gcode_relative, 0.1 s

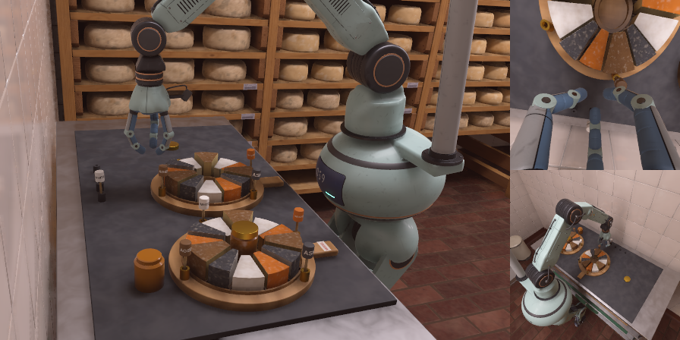R 522 -53 935, -2 0 -100, 32 95 -1, 28, tips 0 -22 146, 19 11 147, -19 11 146. Base. Camera 699 1046 1359, -34 -85 -39, -94 34 8

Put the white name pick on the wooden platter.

G91 G1 X25.9 Y2.7 Z-0.3 A0.2 B0.1 C0.2 S28.9
